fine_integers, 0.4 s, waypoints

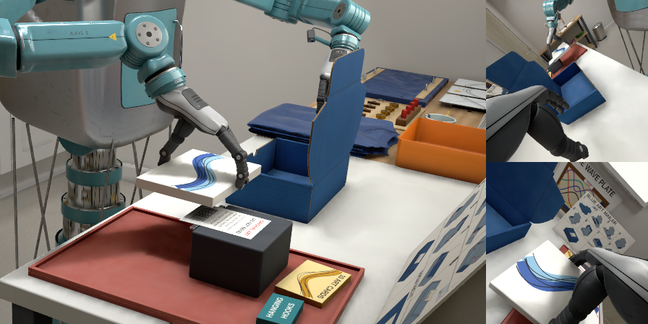R 423 -298 920, 3 1 -100, 100 1 3, 96, tips 16 -24 117, 21 117 118, 4 117 120. L 467 200 932, 0 0 -100, -17 98 0, 75, tips 15 -2 124, 22 -91 125, 4 -92 125. Base. Camera 864 -1185 1281, -37 87 -32, 91 41 9
42277,-29760,92030,22032,22193,402,9600,1576,-2350,11665,2111,11662,11784,441,11670,11981,46738,20001,93206,2739,-31281,5,7462,1532,-182,12436,2156,-9114,12535,362,-9173,12494,0,0,0

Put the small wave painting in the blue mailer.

44170,-15533,92168,22002,22170,422,9600,1470,-433,12253,2019,9876,12385,446,10483,12180,46751,19996,93191,2740,-31275,24,7469,1541,-193,12439,2151,-9137,12533,367,-9196,12495,-4,3,1
